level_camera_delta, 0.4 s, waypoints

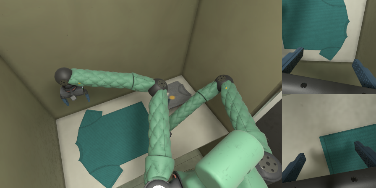R 141 1302 540, 0 100 0, -92 0 -40, 110. L -383 795 569, 0 100 0, -97 0 -23, 110. Base. Camera 1404, -2 79 61, 100 2 0

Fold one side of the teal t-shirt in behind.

R500500500 L472624466510503495500 B500500500
